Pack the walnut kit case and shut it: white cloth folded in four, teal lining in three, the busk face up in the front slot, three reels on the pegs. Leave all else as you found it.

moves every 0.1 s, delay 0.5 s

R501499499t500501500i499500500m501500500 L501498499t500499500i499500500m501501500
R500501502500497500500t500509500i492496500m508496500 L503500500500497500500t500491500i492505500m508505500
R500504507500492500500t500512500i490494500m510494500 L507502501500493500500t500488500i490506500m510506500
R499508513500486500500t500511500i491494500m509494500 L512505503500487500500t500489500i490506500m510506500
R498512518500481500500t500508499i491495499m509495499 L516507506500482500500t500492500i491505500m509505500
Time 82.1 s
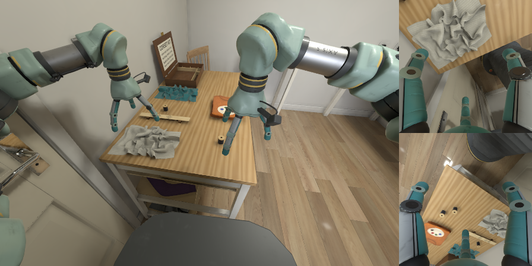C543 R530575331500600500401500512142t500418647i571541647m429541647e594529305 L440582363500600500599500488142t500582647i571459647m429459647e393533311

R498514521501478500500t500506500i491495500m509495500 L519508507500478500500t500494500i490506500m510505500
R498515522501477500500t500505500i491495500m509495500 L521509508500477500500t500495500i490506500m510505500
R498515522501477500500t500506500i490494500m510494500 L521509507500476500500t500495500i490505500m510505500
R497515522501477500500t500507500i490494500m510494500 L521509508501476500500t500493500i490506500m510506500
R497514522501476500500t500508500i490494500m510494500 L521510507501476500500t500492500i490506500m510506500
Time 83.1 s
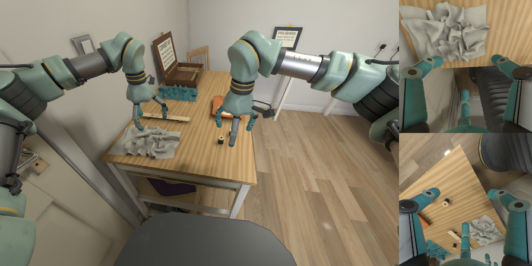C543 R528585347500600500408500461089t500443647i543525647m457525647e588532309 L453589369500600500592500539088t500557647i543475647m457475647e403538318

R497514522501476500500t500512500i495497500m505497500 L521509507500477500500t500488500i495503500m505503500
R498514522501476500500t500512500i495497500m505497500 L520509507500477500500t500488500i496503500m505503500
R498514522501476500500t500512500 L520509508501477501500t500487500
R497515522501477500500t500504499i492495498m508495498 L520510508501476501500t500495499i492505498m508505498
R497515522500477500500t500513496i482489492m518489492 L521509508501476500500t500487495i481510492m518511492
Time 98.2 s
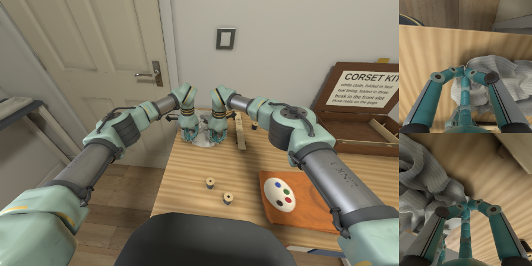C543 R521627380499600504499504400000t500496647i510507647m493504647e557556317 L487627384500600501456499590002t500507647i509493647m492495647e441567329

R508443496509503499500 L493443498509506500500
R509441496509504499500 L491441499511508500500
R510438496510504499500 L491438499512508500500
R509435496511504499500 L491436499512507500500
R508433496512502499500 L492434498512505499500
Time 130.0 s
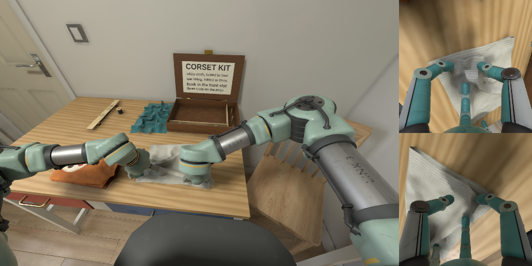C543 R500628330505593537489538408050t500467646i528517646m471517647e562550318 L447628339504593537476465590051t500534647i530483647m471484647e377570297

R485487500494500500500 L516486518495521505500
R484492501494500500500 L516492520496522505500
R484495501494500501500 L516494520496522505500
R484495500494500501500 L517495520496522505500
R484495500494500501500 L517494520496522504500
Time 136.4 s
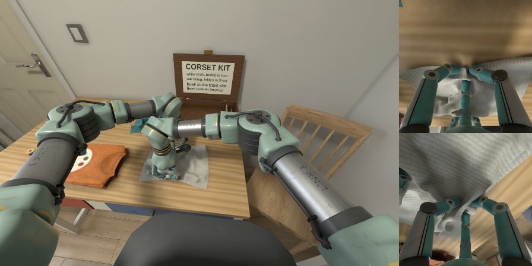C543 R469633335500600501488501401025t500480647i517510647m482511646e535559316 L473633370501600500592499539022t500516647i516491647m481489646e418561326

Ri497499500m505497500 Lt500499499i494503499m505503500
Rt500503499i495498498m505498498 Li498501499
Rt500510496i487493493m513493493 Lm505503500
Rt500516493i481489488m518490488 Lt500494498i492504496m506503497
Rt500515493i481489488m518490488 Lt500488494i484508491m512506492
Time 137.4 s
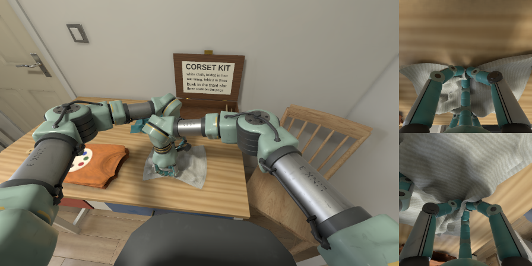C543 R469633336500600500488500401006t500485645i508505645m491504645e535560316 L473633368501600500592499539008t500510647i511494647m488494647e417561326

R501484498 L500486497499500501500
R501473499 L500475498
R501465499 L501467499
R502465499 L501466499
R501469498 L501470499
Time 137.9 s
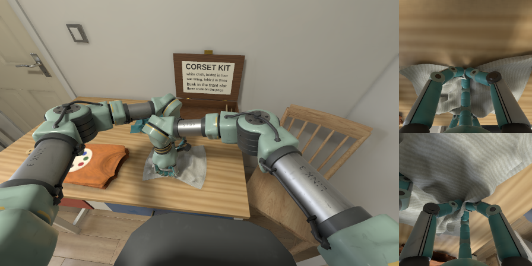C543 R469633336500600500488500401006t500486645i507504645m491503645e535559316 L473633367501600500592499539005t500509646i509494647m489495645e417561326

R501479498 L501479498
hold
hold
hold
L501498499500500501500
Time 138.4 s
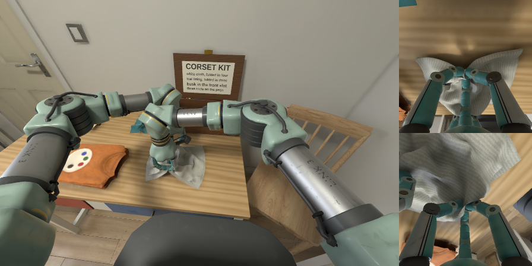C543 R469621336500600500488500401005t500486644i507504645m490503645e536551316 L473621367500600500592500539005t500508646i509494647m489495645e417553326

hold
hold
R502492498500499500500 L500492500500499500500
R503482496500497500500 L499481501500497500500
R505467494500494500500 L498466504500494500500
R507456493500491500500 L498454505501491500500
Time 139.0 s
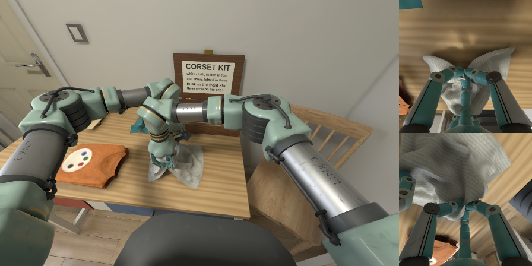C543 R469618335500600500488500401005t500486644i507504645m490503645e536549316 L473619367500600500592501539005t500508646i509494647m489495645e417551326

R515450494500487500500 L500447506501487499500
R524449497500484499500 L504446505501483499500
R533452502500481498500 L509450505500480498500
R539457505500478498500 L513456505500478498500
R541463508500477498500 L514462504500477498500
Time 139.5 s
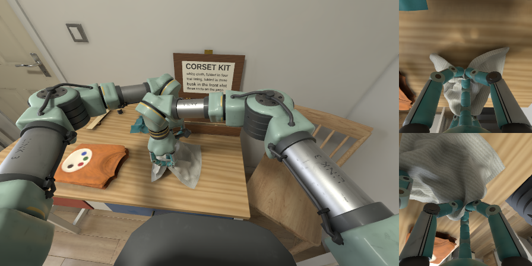C543 R470612334500600500492500400005t500486644i507504645m490503645e538543316 L473612368499600499590501543005t500508646i509494647m489495645e417546325

R542467509500477498500 L514467503501477498500i478513485
R541471509500477497500 L513470501501477498500
R539473510501477497500 L512474500501477498500
R538477510501477497500 L511477498501477498500
R537480511501477498500 L511480498502477499500
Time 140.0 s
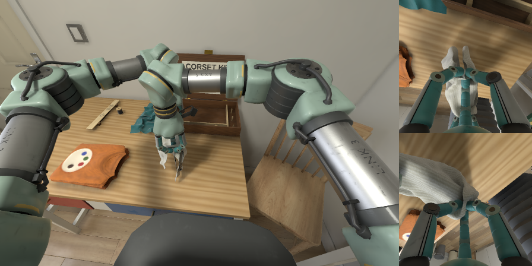C543 R482592335502600501519500402005t500486645i506504644m490503645e549527314 L475591371502600500576498565005t500508646i510494647m490494645e421535325

R536484512501477498500 L512484496502477499500
R535487513501477498500 L512487496502477499500
R534490514501477498500 L513490495501477498500
R534493515501477498500 L513492494501476499500
R533495515502477499500 L514495493501476499500e509506503
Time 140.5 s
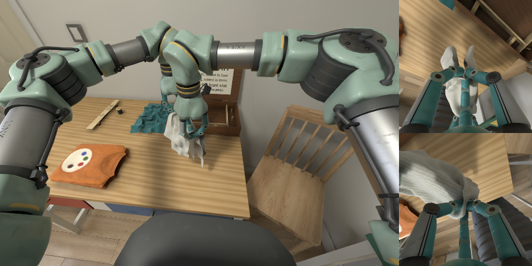C543 R498580340505600503551500414005t500486645i506504644m490502645e561518311 L480580371505600502549496587005t500508646i510494647m490494645e424530325

R532497516502476499500 L514497492502477499500
R531498516502476499500t500512494 L515499492502477499500
R531498517502477499500 L516499492502477499500
R530498517502477499500 L517499491502477499500
R529499518502477499500 L518499491502477499500
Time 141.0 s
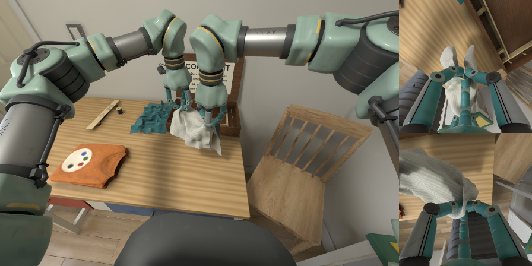C543 R513576347506600506577500436005t500486645i506504644m489502645e572514308 L485575370505600506517493598004t500508646i510494647m490494645e426529325

R527499517502478499500 L518499491502478500500
R524499516502480499500 L516499491502480500500
R518499511502485499500 L512499493501485500500
Rm520494489
hold
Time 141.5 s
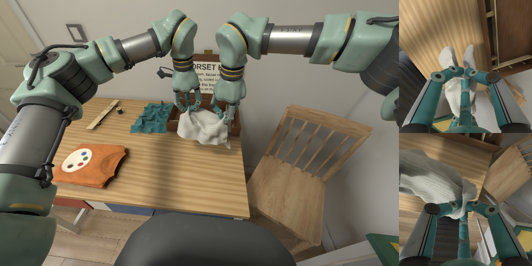C543 R527576355503599511595500469005t500486645i505504644m489501645e580515305 L492575367504599511479490597004t500507646i510494647m490494645e430531327

R500499499500499500500
hold
Rm520494488
Rt500513494
B503503500
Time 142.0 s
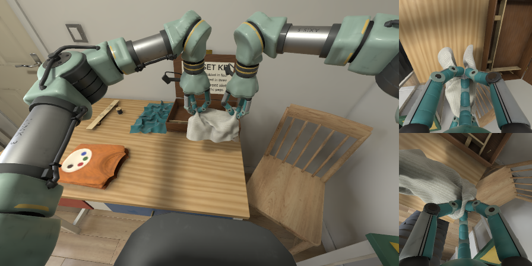C543 R533576360502599513599500489005t500486645i505503644m489501645e584515304 L497575365501599513460489591004t500507646i510494647m490494645e434532327

B510513500
R499499500 B520526500
Ri485491489 B528536500
L492502504500499499500 B532540500
B530537500
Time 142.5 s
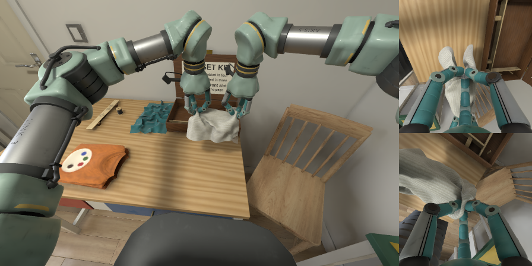C543 R533576360502599513599500489005t500486645i505503644m489501645e584515304 L497575365502599513460489591004t500507646i510494647m490494645e434532328

L501497497 B522528500
B511515500
hold
hold
hold
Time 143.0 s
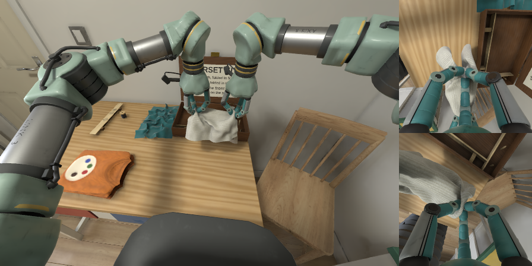C543 R533576361502599513599499489005t500486645i505503644m489501645e582516306 L497576365502599513460489591004t500507646i510494647m490494645e433532329

hold
hold
hold
hold
hold
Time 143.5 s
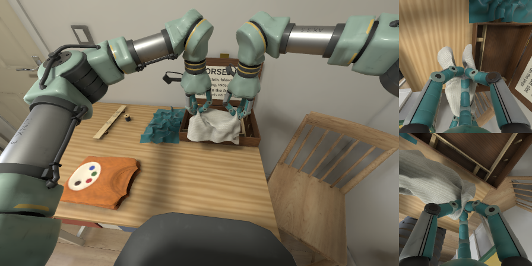C543 R533575360501599514599500489005t500486645i505503644m489501645e584515305 L497574364501599514460488591004t500507646i510494647m490494645e433531328

hold
hold
hold
hold
hold
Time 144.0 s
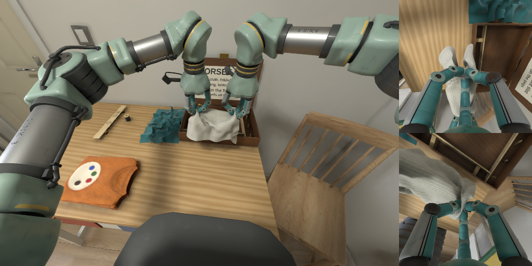C543 R533576360502599513599500489005t500486645i505503644m489501645e585515304 L497575364502599513460489591004t500507646i510494647m490494645e434532327

hold
L500498498
hold
hold
hold
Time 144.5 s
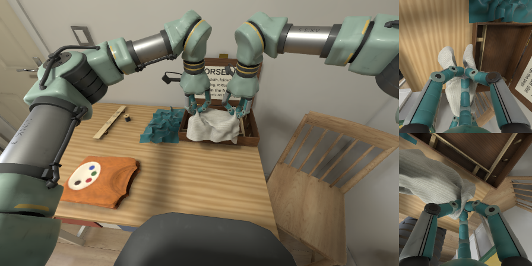C543 R533576360502599513599500489005t500486645i505503644m489501645e584515304 L497575365502599513460489591004t500507646i510494647m490493645e434532327

hold
hold
hold
hold
hold
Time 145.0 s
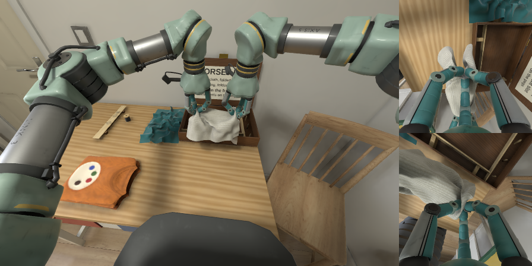C543 R533576360502599513599500489005t500486645i505503644m489501645e584515304 L497575365502599513460488591004t500507646i510494647m490494645e434532327

hold
R499509498 L499510497
R498520496501499500500 L498522495501499500500
R496535495502499500500 L496537494502499500500
R495544496503498499500 L495544495503499500500
R496547503505498499500 L496547501505499500500
R498544512506498499500 L498545510506499499500
R501536523508499500500 L500537522508499499500
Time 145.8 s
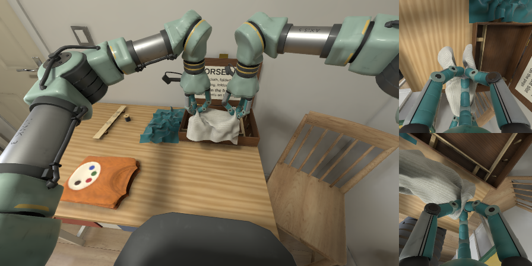C543 R533577360502599513599500489005t500486645i505503644m489501645e585517305 L497577364502599513460488591004t500507646i510494647m490494645e433534328

R503529531509500499500 L502530531509499499500i478513485
R503523537511500499500 L503523536511500499500
R503520539512500499500 L504521538512500499500
R504518540514500499500 L503518540514500499500
R504518540515500499500 L503518540515500499500
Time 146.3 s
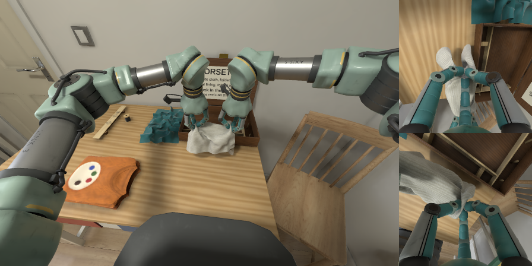C543 R532596362502598519600499492004t500487645i505503644m489501645e586528308 L496595366502598519458483589004t500507646i510494647m490494645e430547329

R504518541516500499500 L503517540515500499500e509518500
R504518541516500499500 L504518540515500499500e511516500
R504518541515500498500 L503518540515500499500e513511501
R504518540515500498500 L503519540515500499500e516514501
R504518540514500498500 L503519540514500498500e519512502
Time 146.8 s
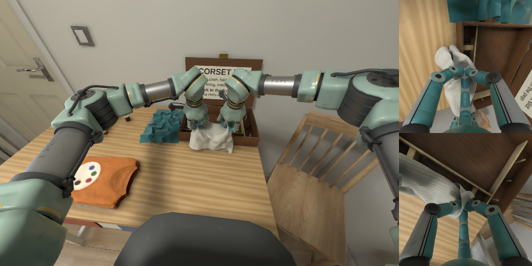C543 R533606379503594535600499492004t500487645i505503644m489501645e582537312 L497606382503594535457470585004t500507646i510494647m490494645e433555329

R505518540514500499500 L504519540514500498500e522516501
R504519539513500499500 L503519539513500498500e523517500
R504519538513500499500 L503519538513500499500e527518499
R503519536512500499500 L503518536512500499500e530520498
R504518533511500499500 L503519532511500499500e531522496
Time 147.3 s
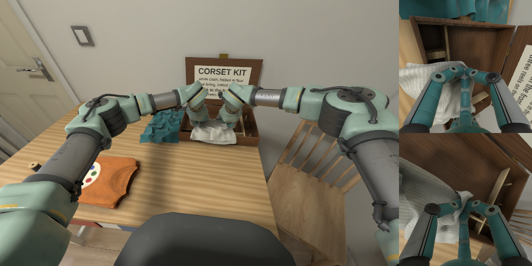C543 R535615399506583555600499491004t500486645i505503644m489501645e577548314 L499615402505583555457452576004t500507646i510495647m490494645e438561330

R503517528510500499500 L502517528510500499500e532520496
R503514523508500499500 L502514523508500499500e532517495
R502508514506500500500 L501507514e524510496
L500503505e515506497
L499499500
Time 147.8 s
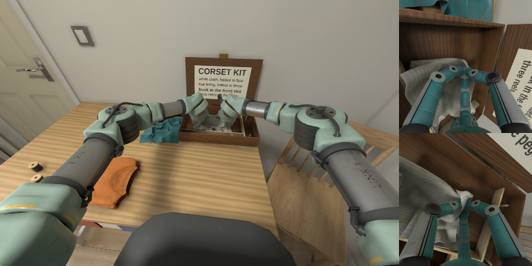C543 R536623414506574567600499491004t500487645i505503644m489501645e567561316 L501623418506573568456441568004t500507646i509495647m490494645e448567329

hold
hold
hold
hold
R500498496
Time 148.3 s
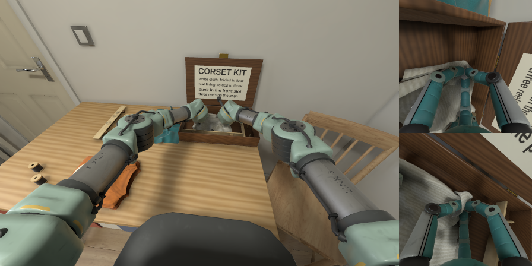C543 R537628423507567574600499491004t500487645i505503644m489501645e560568316 L502628426507568573455436563004t500507646i509495647m490494645e455571328

R500498495
hold
hold
hold
L499499498501500500500t500486492m517510489
Rt500506496i493496494m512498493 Lt500494495i487508490m510506493
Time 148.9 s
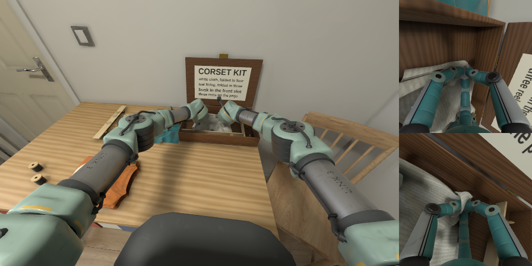C543 R537628422507567574600499491004t500487645i505503644m489501645e560568316 L502628426507567573455436563004t500507646i509495647m490494645e455571328

R500498497t500494500i508504500m497506499 Lt500509499i503498497m496498499
Rt500486501i518510502m487512501 L499498498t500520501i514492500m486492502
Rt500484502i520512503m484513502 Lt500521502i516490501m484490503
Lt500516502i517489502m485491503
Rt500496501i507504502 Lt500506501i514491501m494496501
Ri502501501m493504502 Lt500501500i512492501m498499500
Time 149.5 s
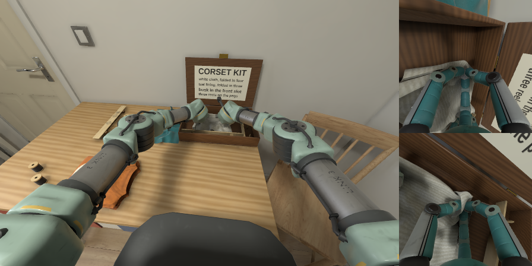C543 R537628422507567574600499491006t500486644i507504643m489502644e560568316 L502628426507567574455436562005t500509645i510495646m490495644e455571328

Rm493504502 Li511492501
Rm493504502 Lt500499500i510492502
R500499497 Lt500499500m501501500
Rm492505503 L499501498i510492503
R500498497m491505503
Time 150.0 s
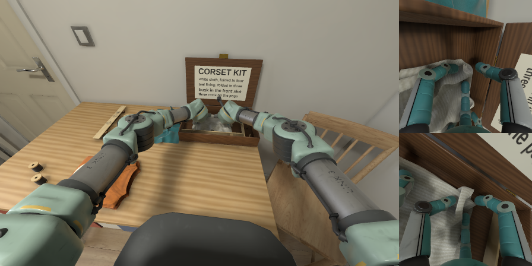C543 R537628422507567574600499491040t500471647i526515647m478513645e560568316 L501627426507567574455436562042t500530647i523487645m474485647e455571328

R500495495 L499500497
R500491493m492504502 L499498496i509492504
R500482491 L499494494
R500472490m495502501 L499489492
R499459490m501499500 L499478490i507494502
R500451488500501500500m505497499 L498465489i504496501
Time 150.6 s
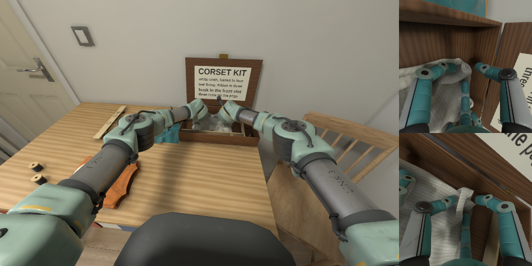C543 R537627422507567574600499491042t500471647i526515647m476515646e561567316 L502627427507567574455436562042t500529647i525486645m475486647e455571328

R504453485498506503500 L498452488499500500500i498501500
R510461481496512505500 L495448486497501501500i493505499
R515474479494517508500m502499499 L488454479491503502500i493506498
R517483479493519509500 L480464472486506504500i494505498
R517489480493520510500 L476476466481508505500
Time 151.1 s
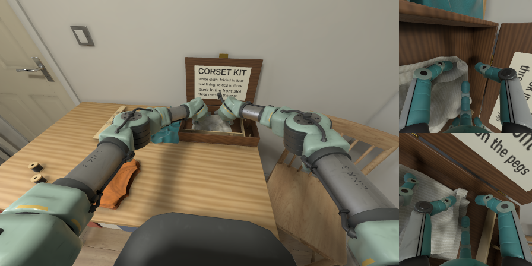C543 R537617419507567574600499491046t500471647i526515647m470518648e568557316 L501623424507567574455436562048t500529647i533479649m475486647e450566329

R517491480493520510500 L478483463479509505500
R516491480493520509500 L486490462478509505500
R515493480493520509500 L495495461478508506500
R512494481493520509500 L506500460478509506500
R510496481493520510500 L513503459478509506500
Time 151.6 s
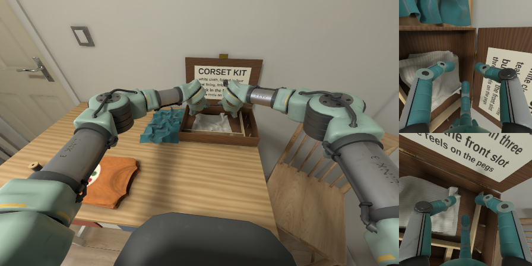C543 R542604412514573567596507472043t500471647i526515647m475515647e574546315 L497605417508574566460441570043t500529647i526485647m475486647e438551330

R508497482493521510500 L519507459478509506500
R506497482493521510500 L523509459479508506500
R503498482493520509500 L526510459479508506500
R501499482493520509500 L526510461480508505500
R499501482493520509500 L521509467483507504500
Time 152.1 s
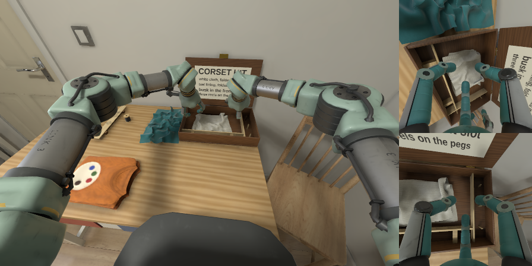C543 R548602404522581554581516444042t500471647i526515647m475515647e576542314 L493603400507592539474464590042t500529647i525485647m475486647e437543329

R498501483493520510500 L515507475487505503500
R496502483493520510500 L508503485
R494503483493520510500
R493504483493520509500
R492504483493520509500 L499499498
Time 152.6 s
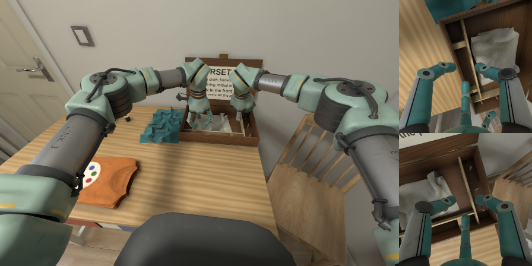C543 R550602396523589538558519421042t500471647i526515647m475515647e575541314 L503607382502600509488492599042t500529647i525485647m475486647e450543330

R492505483493520509500
R493505483493520510500
R493505482493520510500
R493505483493520510500
R492505483493520509500
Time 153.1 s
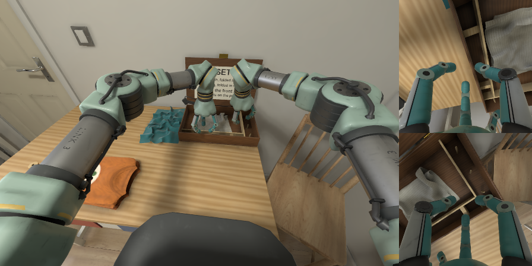C543 R548604389519596523529516406042t500471647i526515647m475515647e573542315 L506609377500600500491500600042t500529647i525485647m475486647e453543330

R493505483493520509500
R493504485494517508500
R495503488495513506500
R497501492497507504500
hold
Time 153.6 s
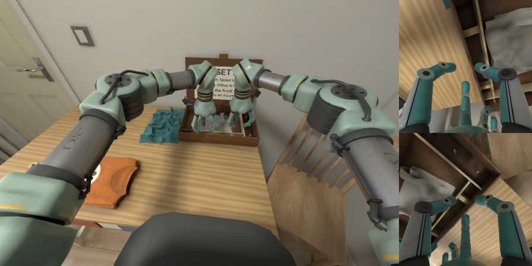C543 R545607382509599508498508400042t500471647i526515647m475515647e574544315 L506609377500600500491500600042t500529647i525485647m475486647e453543330

R500499497500501501500
hold
hold
hold
hold
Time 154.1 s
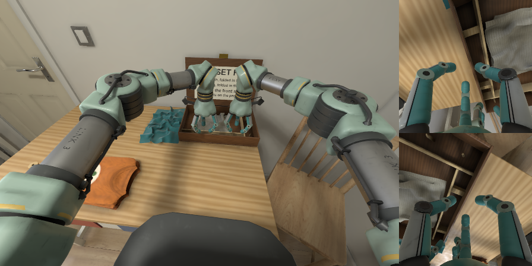C543 R542609377500600500477500403042t500471647i526515647m475515647e576546315 L506609377500600500491500600042t500529647i525485647m475486647e453543330

R500499499 L499499498
R499499500 L498499497
hold
hold
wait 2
B500503500
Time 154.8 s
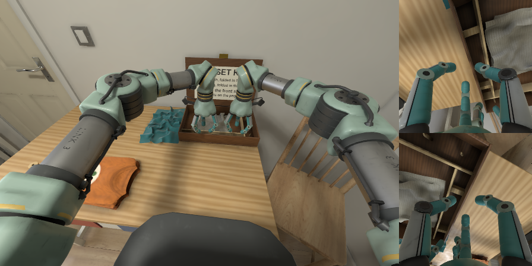C543 R542609377500600500476500403042t500471647i526515647m475515647e576546315 L506609377500600500491500600042t500529647i525485647m475486647e453543330

B500510500
B500522500
L496499499500500500500 B500534500
B500545500
B500554501
B500561501
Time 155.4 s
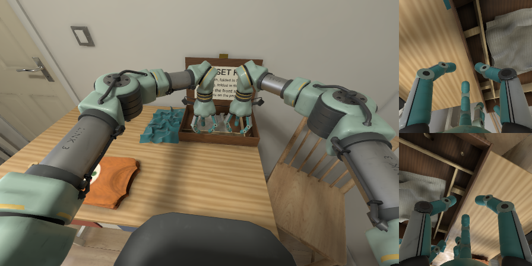C543 R542609377500600500477500403042t500471647i526515647m475515647e574546315 L505609377500600500491500600042t500529647i525485647m475486647e451543330

B500566501
B501569500
B501569500
B500567500
B500563501
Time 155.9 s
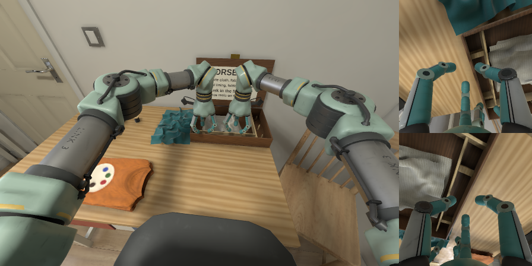C543 R541609377500600500477500403042t500471647i526515647m475515647e571546315 L504609377500600500491500600042t500529647i525485647m475486647e448543330

R501498497 B500557501
B500548501
B500538500
B500527500
B500515500
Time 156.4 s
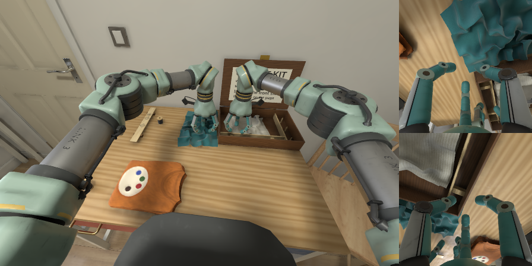C543 R542609377500600500477500403042t500471647i526515647m475515647e576546314 L506609377500600500491500600042t500529647i525485647m475486647e453543329

hold
hold
hold
hold
hold
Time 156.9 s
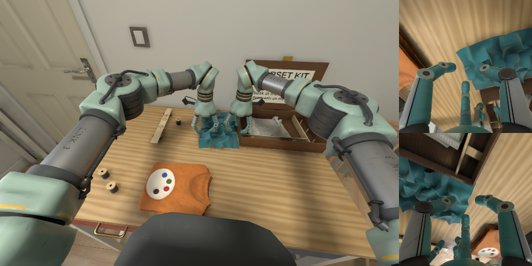C543 R543609377500600500476500403042t500471647i526515647m475515647e577546314 L506609377500600500491500600042t500529647i525485647m475486647e454543329

hold
hold
hold
hold
R501504498500499500500 L500504498
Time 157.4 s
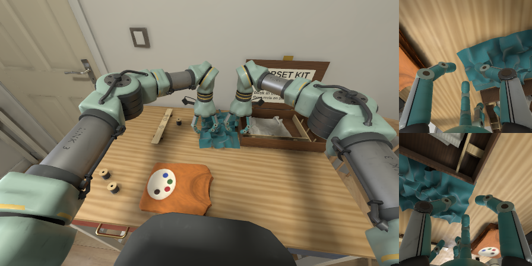C543 R542609377500600500477500403042t500471647i526515647m475515647e575546315 L505609377500600500491500600042t500529647i525485647m475486647e453543330

R501514497500496500500 L501513499
R502526495500494500500 L503525499
R503536495501492500500 L505535499500499500500
R503538495501492500500 L505539499
R502537496 L503537498
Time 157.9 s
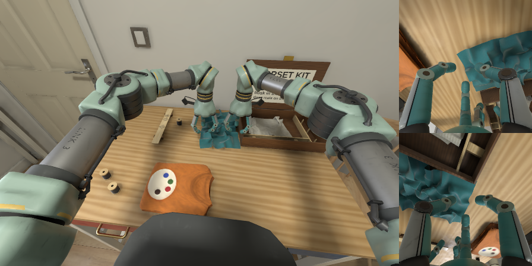C543 R542609377500600500477500403042t500471647i526515647m475515647e575546315 L505609377500600500491500600042t500529647i525485647m475486647e453543330

R500532497500497500500 L502533498
R500528497 L500528498
R499522498 L499522498
R500514498 L499514499
R500508498 L499508498
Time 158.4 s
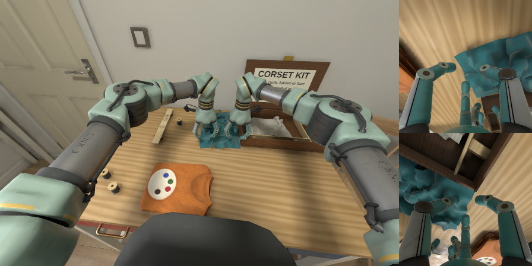C543 R543621376500600500486500401042t500471647i526515647m475515647e577555314 L507622377500600500490500600042t500529647i525485647m475486647e456552330

R500503498 L499504499
R500503498 L499503498
R499503499 L499503498
R499504499
R499503499 Lm499499500
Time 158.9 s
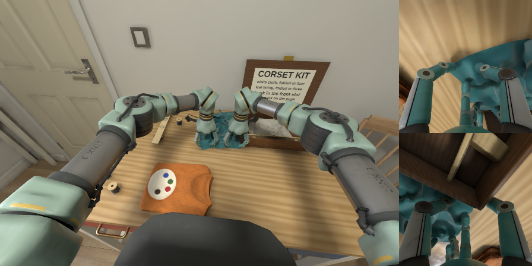C543 R543632376500600500487500401042t500471647i526515647m475515647e576561314 L507632377500600500490500600042t500529647i525485647m475486647e457558329

L499503499
Ri499500500
hold
L499504498i501500500
hold
